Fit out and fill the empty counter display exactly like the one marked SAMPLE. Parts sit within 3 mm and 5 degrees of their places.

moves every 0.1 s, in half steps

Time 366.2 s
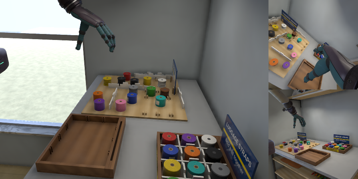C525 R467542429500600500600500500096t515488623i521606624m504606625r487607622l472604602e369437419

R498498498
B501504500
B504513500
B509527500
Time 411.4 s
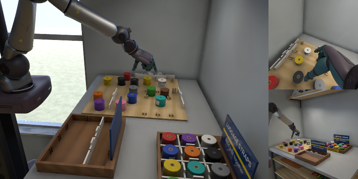C525 R517586504504591541600499492068t515490624i516604624m506544574r490540566l479539559e414496452

R554522637520500500500
R552522635518500500500
R548524627518500498500
R544524617514500498500
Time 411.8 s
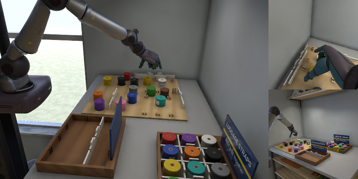C525 R526589525504587549600500492068t515490624i516604624m506544574r490540566l479539559e425502462

R537524601510502498500
R533522586
R525522568504500500500
R517524550
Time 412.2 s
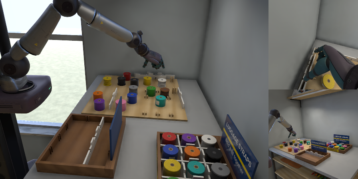C525 R531593538504585552600500492068t515490624i516604624m506544574r490540566l479539559e432509472

R510520530
R504512516
hold
hold
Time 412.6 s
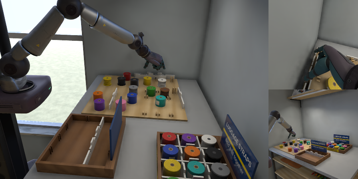C525 R532595542504585552600500492068t515490624i516604624m506544574r490540566l479539559e434511475

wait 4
R498498494
hold
hold
hold
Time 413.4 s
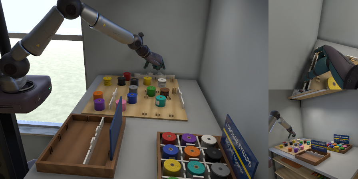C525 R532595541504585552600500492068t515490624i516604624m506544574r490540566l479539559e434511474

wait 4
R500504498500502498500
R500512498
R500522498
R500528498
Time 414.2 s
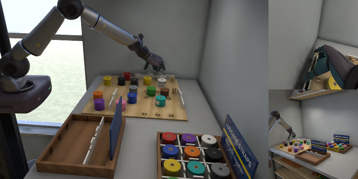C525 R533598541505585552600499491068t515490624i516604624m506544574r490540566l479539559e435512475

R500528498
R498526498
R498522498
R498516498
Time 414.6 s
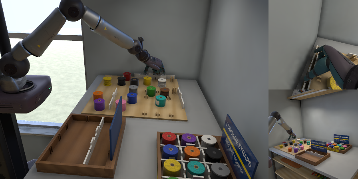C525 R533602541505585552600499491068t515490624i516604624m506544574r490540566l479539559e436513476

hold
hold
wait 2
Rt500506501i500493501
hold
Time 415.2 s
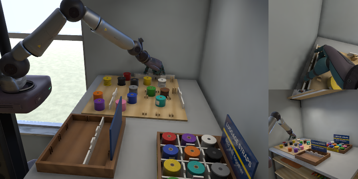C525 R533603541505585552600499491066t515491624i516602625m506544574r490540566l479539559e437514477

R498498498i500493500
Rt499500500i499497500
Rt500502501i500495501m500500499
Rt500504502i500494502m500500497r500500497l500501498
